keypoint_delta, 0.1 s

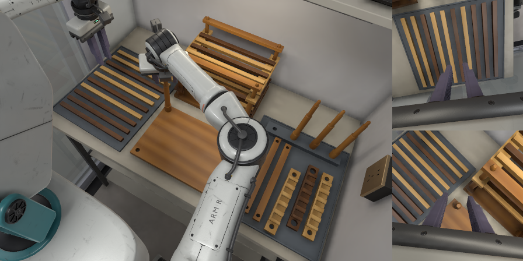R -72 667 585, -5 91 42, 99 0 11, 45. L -279 657 660, 0 100 0, -54 0 -84, 25. Base. Camera 846, 3 86 51, 100 -4 0

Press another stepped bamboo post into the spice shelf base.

R501499494 L500500500
